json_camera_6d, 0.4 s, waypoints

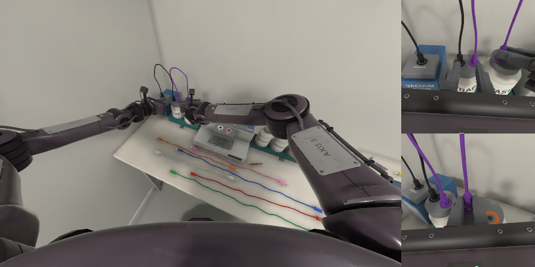R -69 -194 769, -18 -54 82, 98 -14 12, 14. L -187 -183 737, 46 -45 76, 87 38 -30, 26. Base. Head 0 52. Camera 674, 0 -61 -79
{"right": {"position": [-0.069, -0.194, 0.769], "rotation": [-0.051, -0.829, -0.558, 0.982, -0.143, 0.122], "gripper": 0.014}, "left": {"position": [-0.187, -0.183, 0.737], "rotation": [0.158, -0.805, -0.571, 0.874, 0.383, -0.298], "gripper": 0.026}, "base": [0.000, 0.000, 0.000], "head": [0.000, 0.907]}

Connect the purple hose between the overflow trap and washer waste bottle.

{"right": {"position": [-0.069, -0.189, 0.774], "rotation": [-0.061, -0.840, -0.538, 0.982, -0.147, 0.119], "gripper": 0.008}, "left": {"position": [-0.187, -0.184, 0.739], "rotation": [0.158, -0.806, -0.570, 0.874, 0.382, -0.299], "gripper": 0.026}, "base": [0.000, 0.000, 0.000], "head": [0.000, 0.907]}
